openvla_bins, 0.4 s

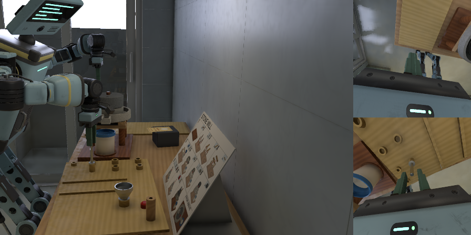R -327 92 1340, -4 97 24, -13 23 -96, 28. L -433 -214 1933, -2 97 26, 10 26 -96, 0. Base. Camera 1358, 3 -97 -24

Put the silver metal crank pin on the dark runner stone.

127 154 135 128 128 128 64 128 128 128 128 128 128 0 128 128 128
